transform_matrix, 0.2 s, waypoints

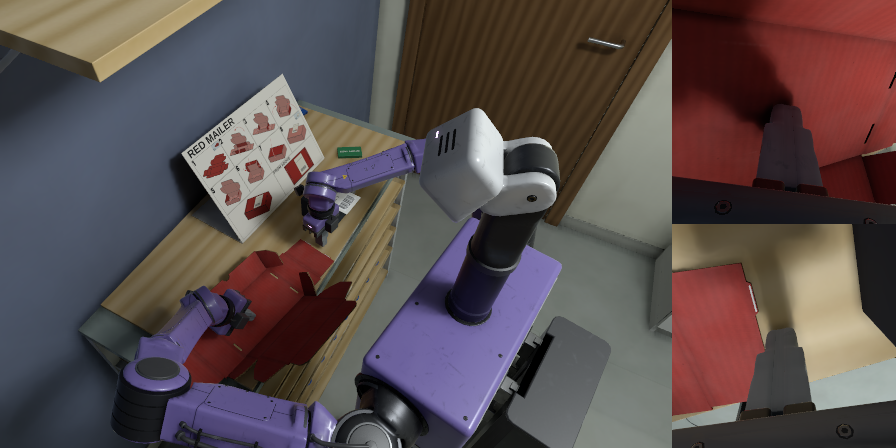R 494 -212 900, 0 1 -100, -2 -100 -1, 0. L 499 74 887, 0 -51 -86, -2 -86 51, 0. Base. Camera 3 406 1927, 37 -52 -77, -80 -60 2
right matrix: 1.000 -0.017 -0.001 0.494 -0.017 -1.000 0.006 -0.212 -0.002 -0.006 -1.000 0.900; gripper: 0.000
left matrix: 1.000 -0.015 -0.001 0.499 -0.013 -0.862 -0.507 0.074 0.007 0.507 -0.862 0.887; gripper: 0.000
base: 0.000 0.000 0.000

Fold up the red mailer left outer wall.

right matrix: 1.000 -0.017 0.002 0.497 -0.017 -1.000 -0.002 -0.209 0.002 0.002 -1.000 0.889
left matrix: 1.000 -0.014 -0.005 0.500 -0.015 -0.865 -0.501 0.074 0.003 0.501 -0.866 0.877
base: 0.000 0.000 0.001
